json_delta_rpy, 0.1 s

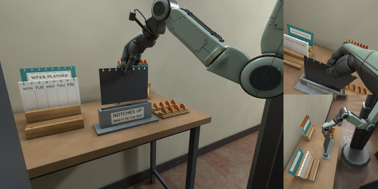R 311 -466 1038, 33 -8 -94, -7 -100 6, 0, tips 19 46 149, 30 63 150, 8 63 150, -14 52 67. Base. Camera 556 127 1112, -45 -85 -27, -88 47 -1

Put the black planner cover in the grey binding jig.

{"arm": {"grip": 0.01}}
